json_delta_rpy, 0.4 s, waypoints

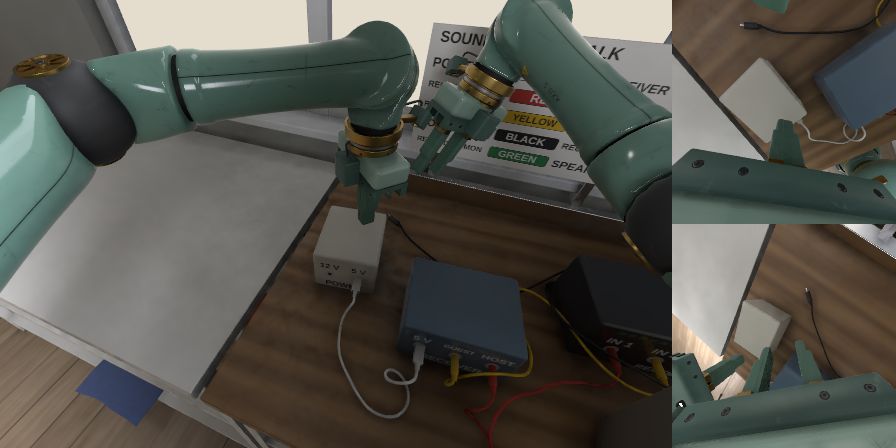R 648 -36 973, -13 37 -92, 58 -73 -37, 32. L 544 50 940, 1 -1 -100, -81 -59 0, 0. Base. Head 13 45. Camera 195 20 1264, 69 15 -70, 22 -98 0

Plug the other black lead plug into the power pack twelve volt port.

{"right": {"position": {"x": 0.1, "y": -1.8, "z": -0.3}, "rotation": {"roll": 0.2, "pitch": 0.0, "yaw": 0.0}}, "left": {"position": {"x": 0.0, "y": -1.5, "z": -0.1}, "rotation": {"roll": 0.2, "pitch": 0.0, "yaw": 0.0}}, "base": {"forward": -2.2, "left": 31.2, "turn_left": 3.2}}
